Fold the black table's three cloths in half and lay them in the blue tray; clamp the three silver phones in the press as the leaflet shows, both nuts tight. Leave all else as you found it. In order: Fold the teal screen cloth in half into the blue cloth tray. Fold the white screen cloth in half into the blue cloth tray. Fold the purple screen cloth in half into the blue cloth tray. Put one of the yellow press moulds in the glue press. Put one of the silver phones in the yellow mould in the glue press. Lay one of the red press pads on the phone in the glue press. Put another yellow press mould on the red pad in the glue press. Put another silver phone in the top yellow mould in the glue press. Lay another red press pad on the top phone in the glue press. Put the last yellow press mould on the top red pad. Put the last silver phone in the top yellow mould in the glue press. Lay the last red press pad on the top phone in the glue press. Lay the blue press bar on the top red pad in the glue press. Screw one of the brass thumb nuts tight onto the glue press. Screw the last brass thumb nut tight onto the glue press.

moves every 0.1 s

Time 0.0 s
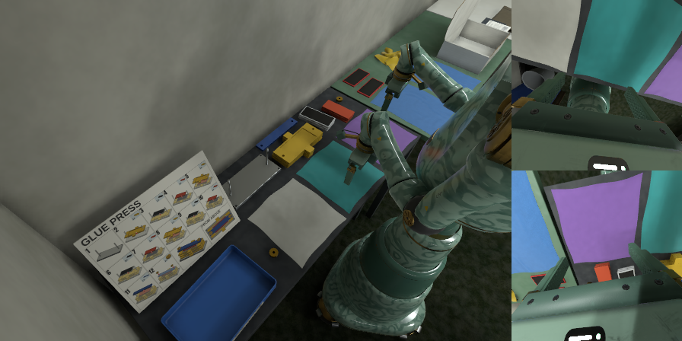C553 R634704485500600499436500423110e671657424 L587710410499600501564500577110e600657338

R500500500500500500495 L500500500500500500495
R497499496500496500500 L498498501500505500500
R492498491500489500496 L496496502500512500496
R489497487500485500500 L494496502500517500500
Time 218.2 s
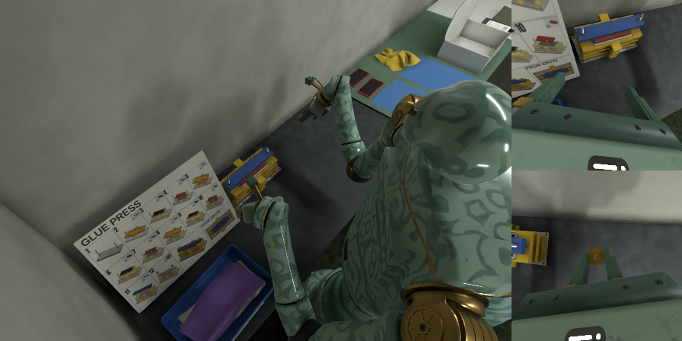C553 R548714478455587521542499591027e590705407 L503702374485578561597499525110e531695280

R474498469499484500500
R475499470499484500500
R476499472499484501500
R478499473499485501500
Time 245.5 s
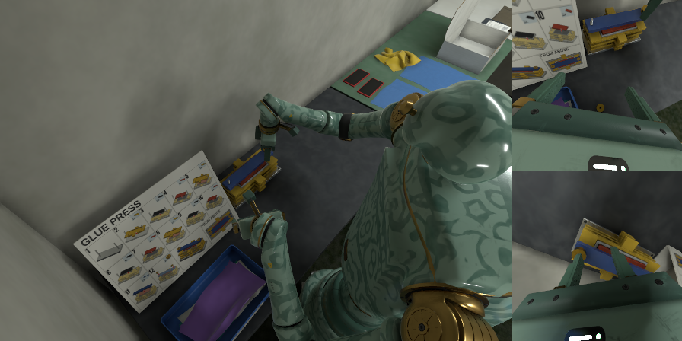C553 R514715433500600500499500400051e581687439 L501699360485578561597500525110e529695268

R501500479500459500500 L496495471e502499476
R501500478500458500500e497500499 L496495470
R501500478500458499500e495503495 L496495470
R501501477500459499500 L496495470500501500500
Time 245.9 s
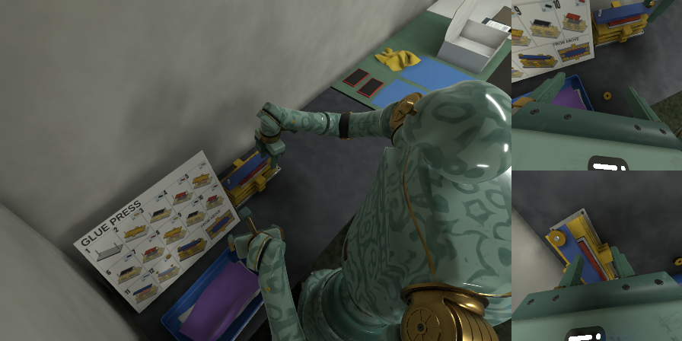C553 R514716423500600500560500420051e579686439 L499697347485578561597500524110e530694257

R501502476500458500500e495501496 L496495470
R501502476500458500500e495504493 L496496472
R502502475500458500500e494503494 L496496474
R501502476500458500500e494502495 L496496475
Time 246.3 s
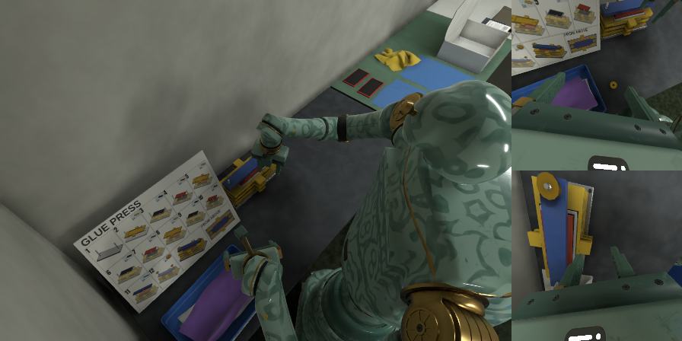C553 R514717412500600500596500473051e577687437 L497695334485578561597500523110e532691245

R501502476500459500500e494502493 L497496478500501500500
R501503475500459500500e493502493 L498496481
R502503475500458500500e493503492 L498497484
R502504475500458500500e493504491 L499499491
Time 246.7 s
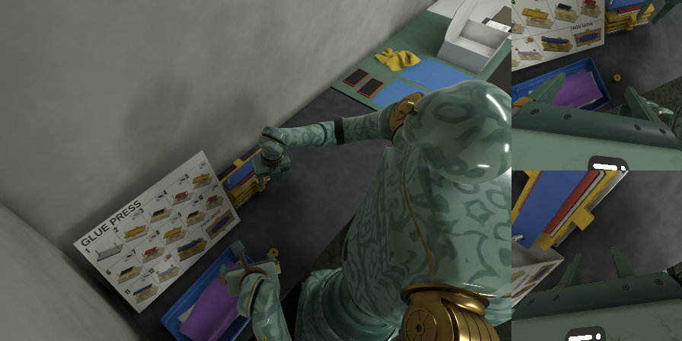C553 R515718401500600500593500537051e574688434 L495694325486578562597500522110e534688237

R501504475500458500500e492503491
R501504476500458500500e492503490 L500500500
R501504476500459500500e493505488
R501504476500459500500e492504489
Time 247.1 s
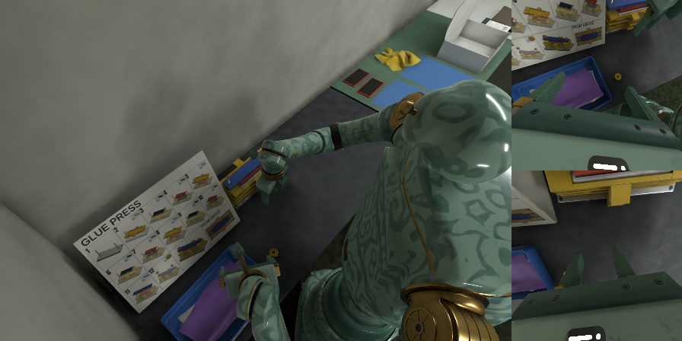C553 R515720390500600501552500586051e570689429 L495694325486578561597500522110e534688236

R501505476499458500500e492503489
R501505477500458500500e494504488
R502505477500458500500e494505486
R502506478500458500500e494504487
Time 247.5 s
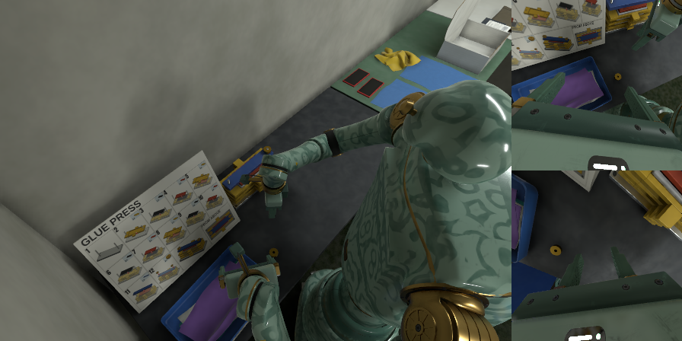C553 R515722380500600500489500599051e566691424 L495694325486578561597500522110e534688236

R501506478500458500500e494503488
R500506479500458500500e495504487
R501506480500459500500e497506485
R502507480500458500500e498506485
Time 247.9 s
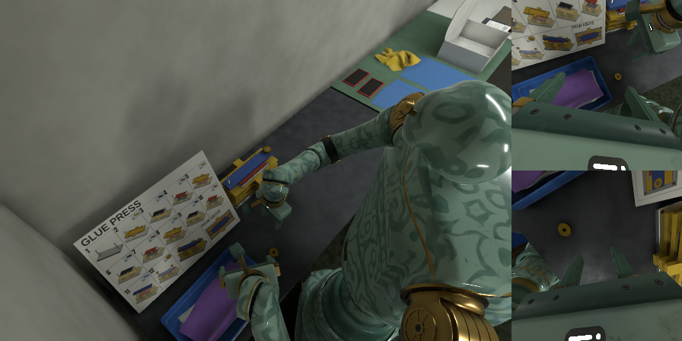C553 R515725370500600501431500573051e564693418 L495694325486578561597500522110e534688236

R501507481499459500500e501507484
R500507482494468502500e512514482
R501507482489476504500e524519479
R501507484487481505500e528520476
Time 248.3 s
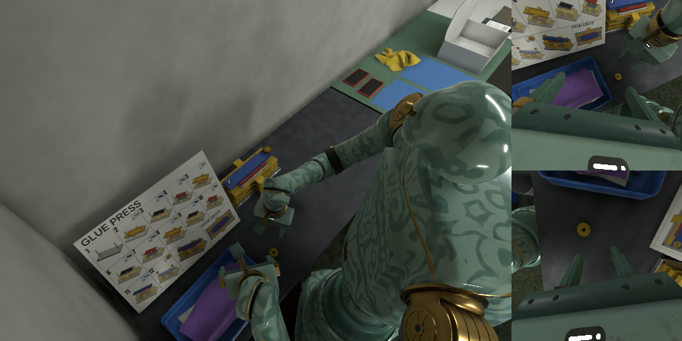C553 R515729362498600491404501529051e569698410 L495694325486578561597500522110e534688236

R501507485487484504500e526517474
R501508486487487503500e523513475
R500508487487489502500e519510476
R501508488487491501500e516508476
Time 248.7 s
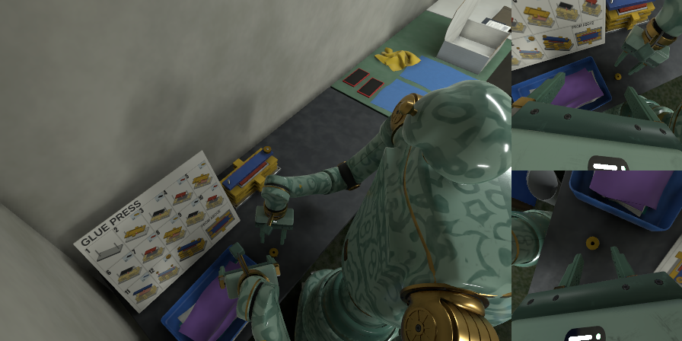C553 R515732356498596471400500508051e579704399 L495694325486578561597500522110e534688236

R501508488487493501500e515506475
R500508490487496501500e513505475
R500508492488498500500e511503477
R501505495493499500500e506501486
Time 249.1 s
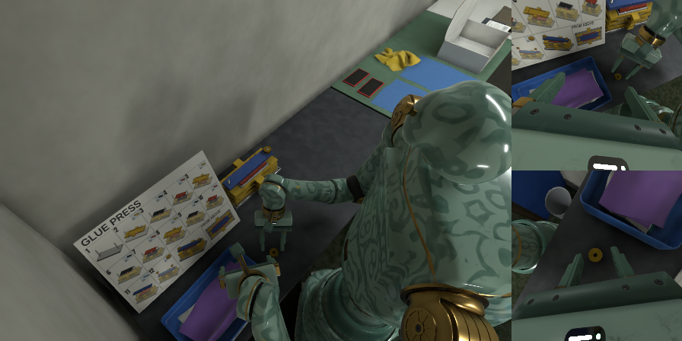C553 R515736351500588452400500500051e584707388 L495694325486578561597500522110e534688236

hold
hold
R500499500500500500500
hold
hold
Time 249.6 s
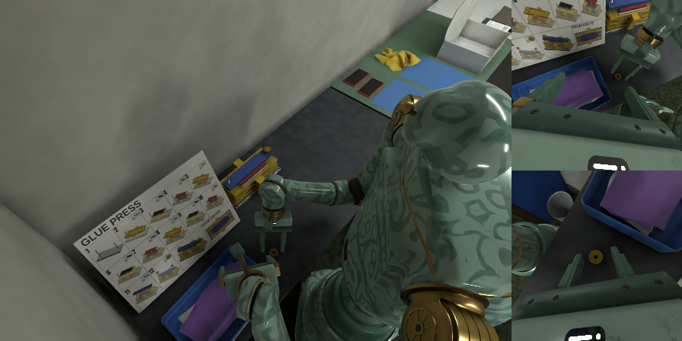C553 R515736351500587450400500500051e585707387 L495694325486578561597500522110e534688236

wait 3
R501502500
R503504500e504501493
R503506499e506501489 L501499501
R503508499e505500490
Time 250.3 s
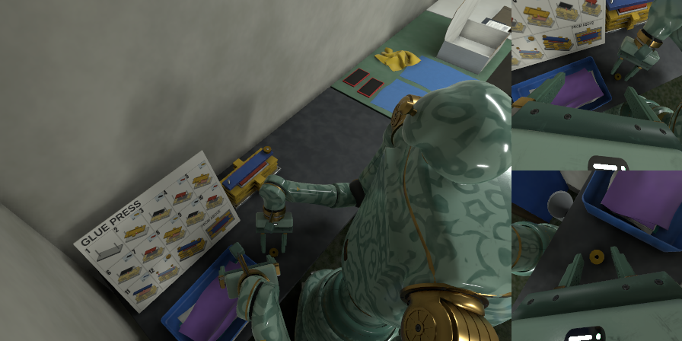C553 R516738350500587450400500500051e586707385 L495694325486578561597500522110e533688236

R502510500e505500493
R502510500 L500500500
R501508500
R501507500e502501502
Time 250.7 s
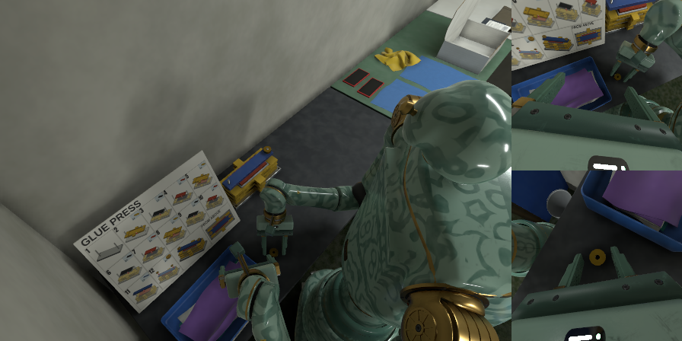C553 R517742350500587450400500500051e588707382 L495694325486578561597500522110e533688236

R501504500
hold
hold
R500500500500500500466
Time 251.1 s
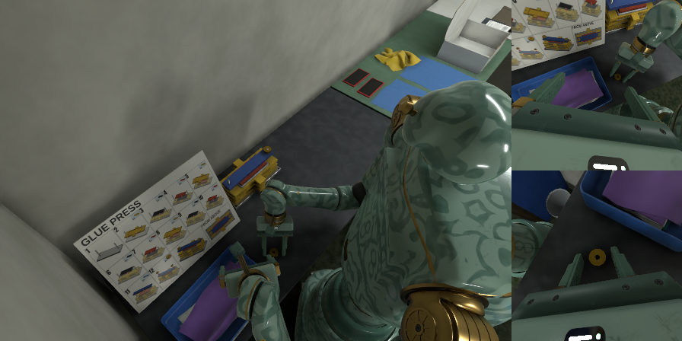C553 R517744350500587450400500500051e588707383 L495694325486578561597500522110e533688236

hold
hold
hold
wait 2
R500488502500502500500e500500499
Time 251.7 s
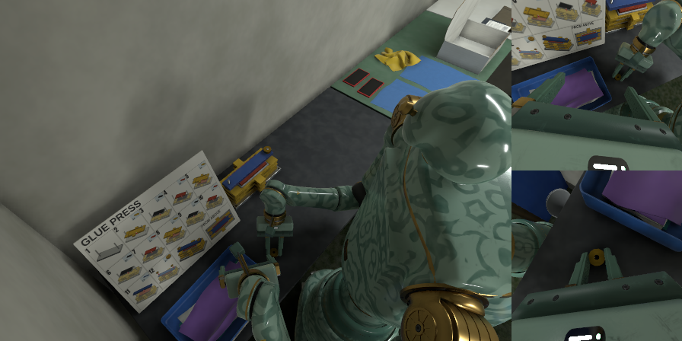C553 R517744350500587450400500500027e588707383 L495694325486578561597500522110e533688236

R499476506500504500500e498499499
R497473510500505500500e496499502
R495475514500505500500e493499502
R493476519500505500500e491499503
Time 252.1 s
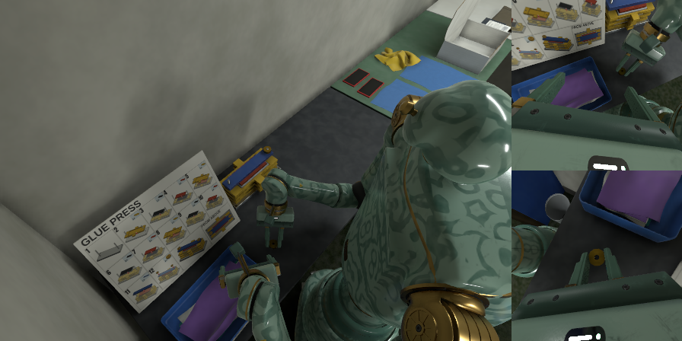C553 R516733355496587451400500507027e587707383 L495694325486578561597500522110e533688236

R492477522500505500500e488498510
R490480525500505500500e487498518
R488482528500505500500e485497522
R487483530500505500500e485495523
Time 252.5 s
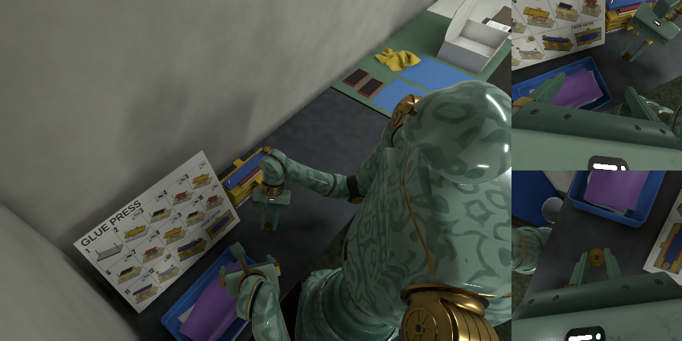C553 R511724366492587451401500515027e581706390 L495694325486578561597500522110e533688236

R485485532500505500500e484494523
R484487533500505500500e484493522
R483488534500505500500e484492520
R481490534500505500500
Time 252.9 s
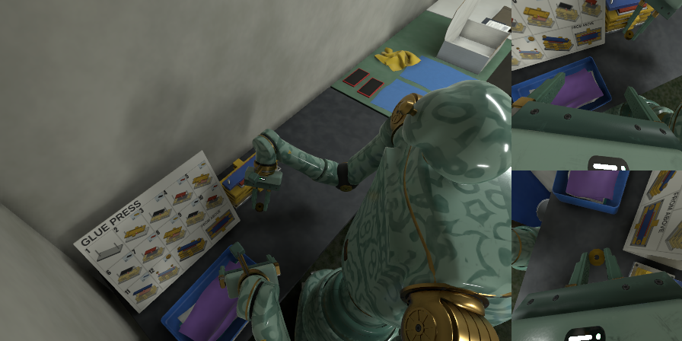C553 R504718381489587452403500523027e574703400 L495694325486578561597500522110e534688236

R480492533500505500500
R480494532500505500500
R480495532501505500500
R479496531501505501500
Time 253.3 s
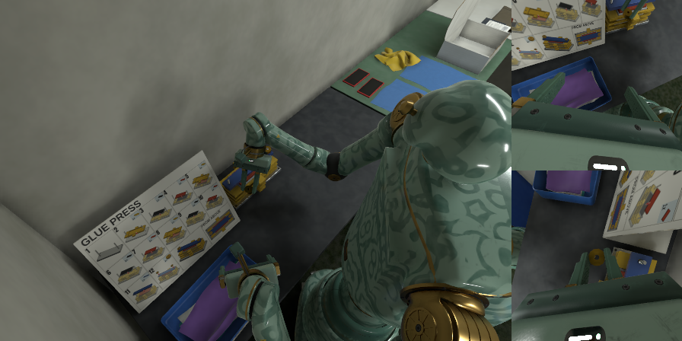C553 R495715395486587452405501530027e567698407 L495694325486578561597500522110e534688236

R478497528500506501500
R479499525500506500500
R480500523501505500500
R480500519501505501500e482490494
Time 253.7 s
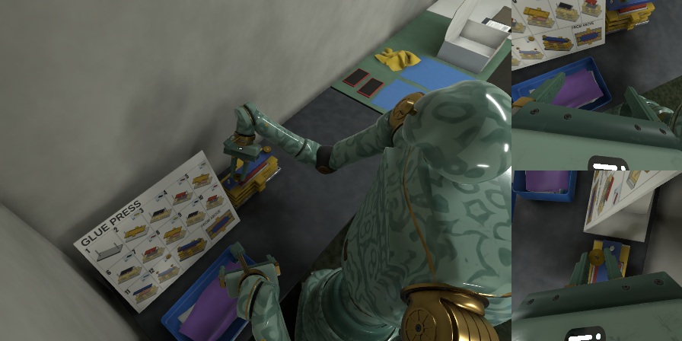C553 R486715407482587453407501537027e559693410 L495694325486578561597500522110e534688236

R482500515501505501500e483491491
R490501508501503500500
hold
hold
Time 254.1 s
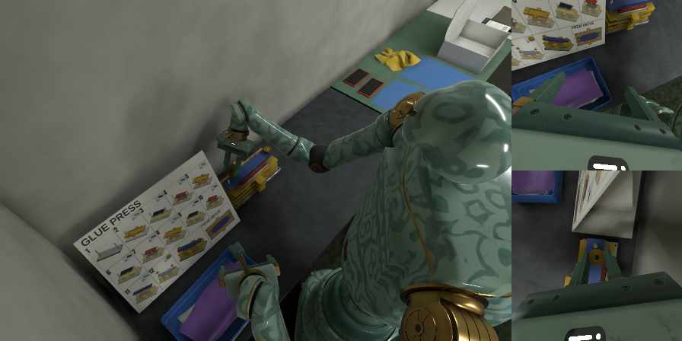C553 R481715412480587455409500542027e554690408 L495694325486578561597500522110e533688236

R501499499
hold
hold
R498500495
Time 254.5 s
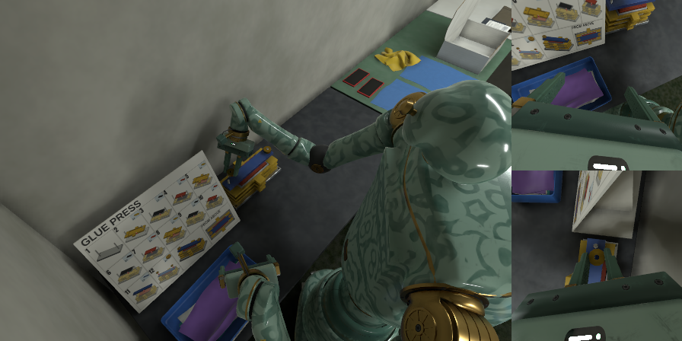C553 R481715411480587455409500542027e554690407 L495694325486578561597500522110e533688236

R496500489
R496501488
R497502489
R498502493
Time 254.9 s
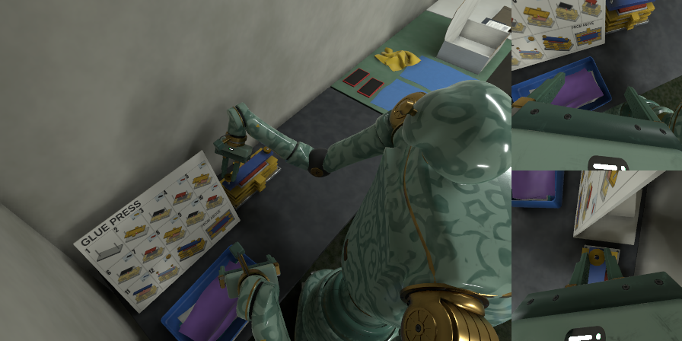C553 R479716406480587455409500542027e553691404 L495694325486578561597500522110e533688236

R499502497
hold
hold
hold
R501501500
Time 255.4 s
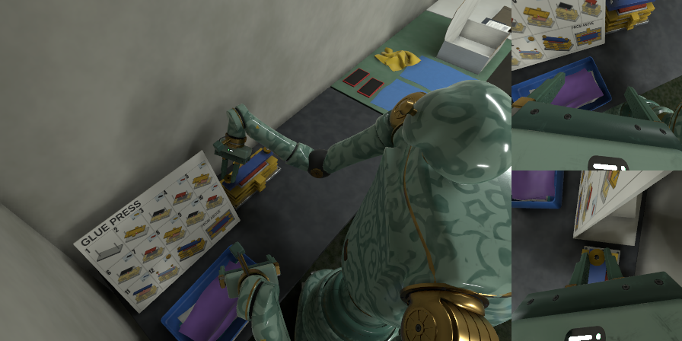C553 R479716406480587455409500542027e553691403 L495694325486578561597500522110e533688236

R501503500
R500503500
R500502500
R500501500e499500495
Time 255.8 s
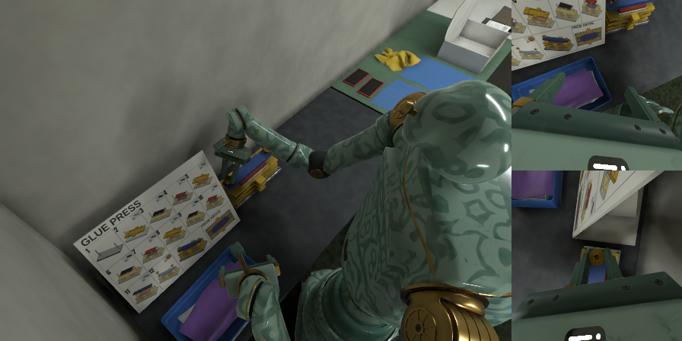C553 R479718406480587455409500542027e553691402 L495694325486578561597500522110e533688236

hold
hold
R501501500
R501502500
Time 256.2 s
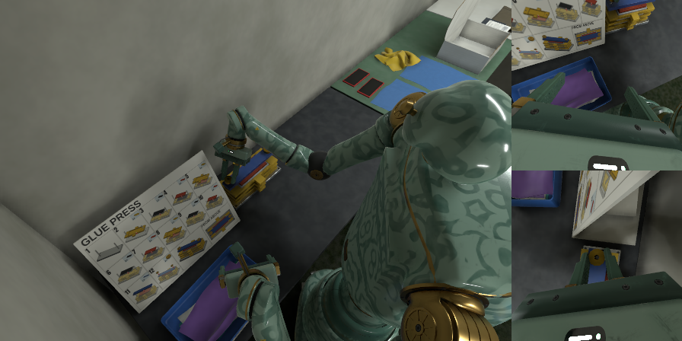C553 R479719406480587455409500542027e553691401 L495694325486578561597500522110e533688236

R500503500
R500503500
R500502500
R501503500
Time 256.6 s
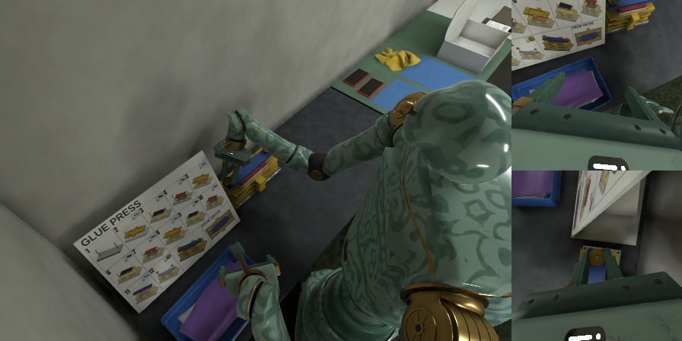C553 R479720406480587455409500542027e553691401 L495694325486578561597500522110e533688236

R501503500
R500502500
R501502499
hold
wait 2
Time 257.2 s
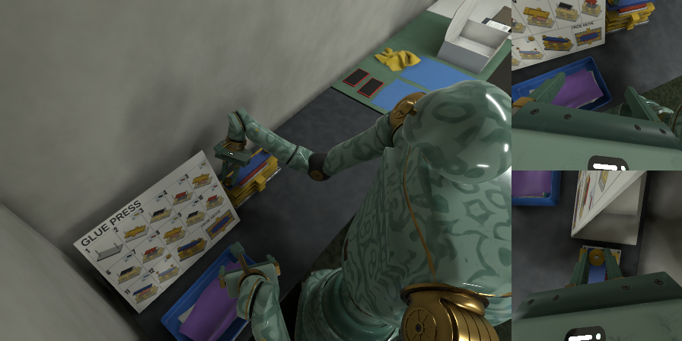C553 R479720406480587455409500542027e553691400 L495694325486578561597500522110e533688236

Re503502505
Re505502509
R500502500500505500500
R500502500500513500500
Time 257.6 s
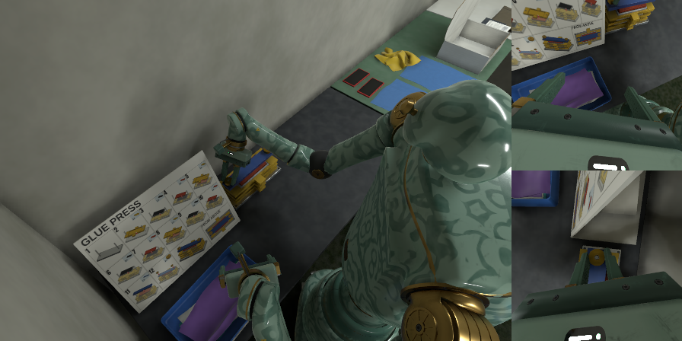C553 R479720406479587455410500543027e554692402 L495694325486578561597500522110e534688236

R500502500500518500500e509510482
R500501500500520500500
R500501500500520500500
R500501500500519500500
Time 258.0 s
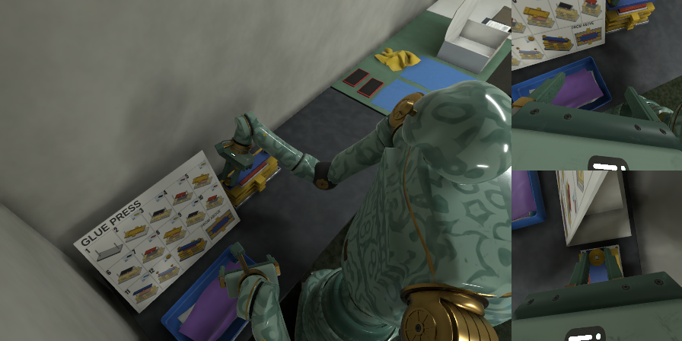C553 R478720406466587464427500568027e557695393 L495694325486578561597500522110e533688236

R500501500500519500500
R500501500500519501500
R501501500500519500500e507503479
R501501500500517500500e509504487
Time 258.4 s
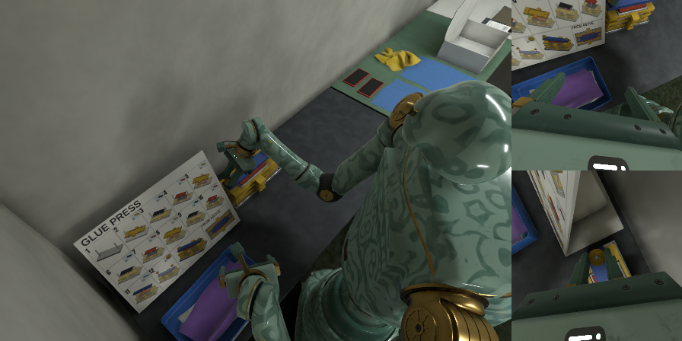C553 R478720406458587473447500585027e559696383 L495694325486578561597500522110e533688236

R501501500500510500500e509505501
Re510507515
Re511507523
R501501500500501500500e511506523
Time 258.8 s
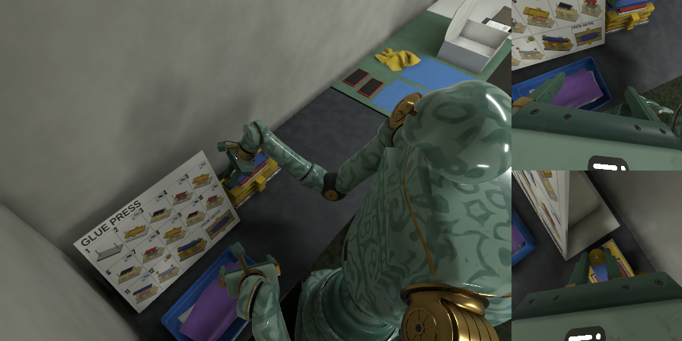C553 R478720407455587479458500591027e563699388 L495694325486578561597500522110e533688236

R501501500500510500500e509505505
R501501500500519500500
R501501500500521500500
R501501500500520500500e505501483
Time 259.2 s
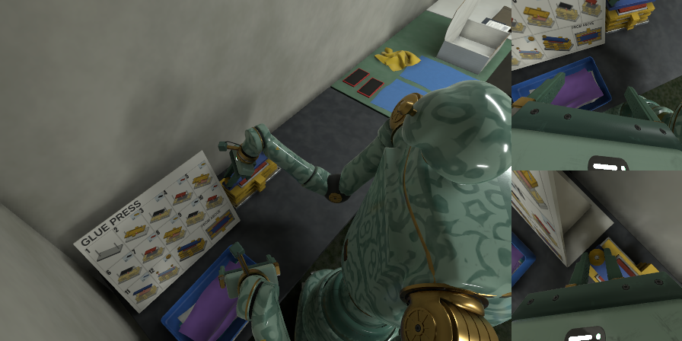C553 R478720407452587488476500597027e566700385 L495694325486578561597500522110e533688236

R501501500500520500500e507502492
R501501500500519500500e507503499
R501501500500519500500e507504503
R501501500500519500500e505503505
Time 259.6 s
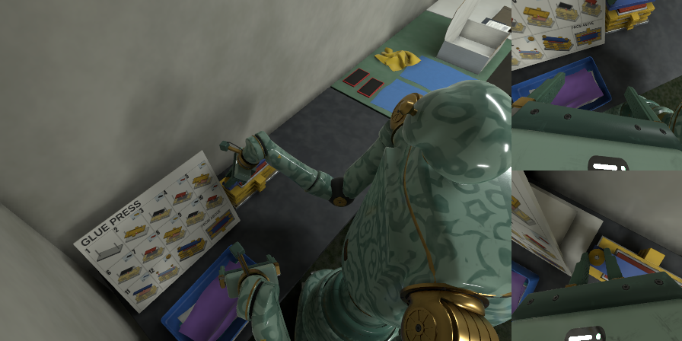C553 R478721407451587505509500600027e568701383 L495694325486578561597500522110e533688236

R501501500500519500500e503501501
R501501500500520500500e501501501
R501501500500520500500
R501501500500519500500e498499497
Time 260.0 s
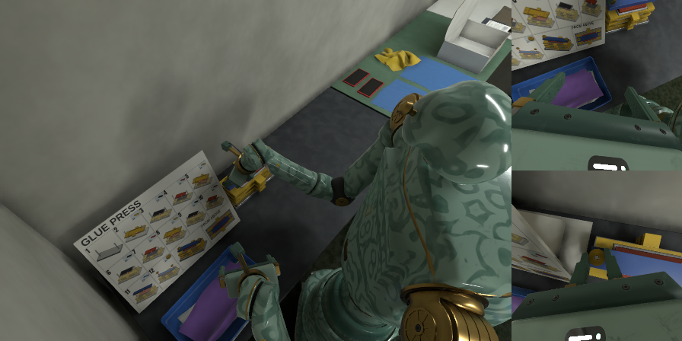C553 R478721407454587519538500592027e568701383 L495694325486578561597500523110e533688236

R501501499499519500500e497498502
R501501499499518500500
R501501499500512500500
hold
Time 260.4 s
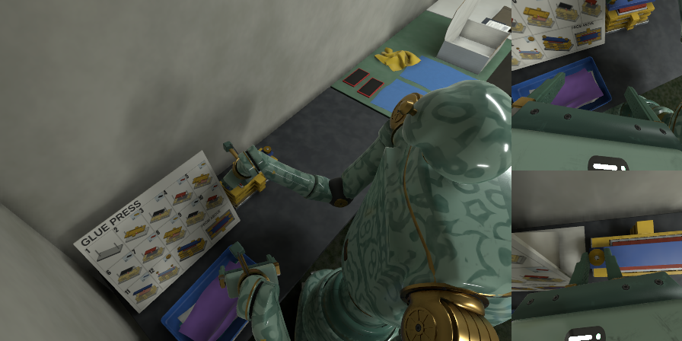C553 R478721408460587530560499580027e566700382 L495694325486578561597500522110e533688236

hold
R501499499
R500498499
R500497499
R500496499
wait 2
R500498499
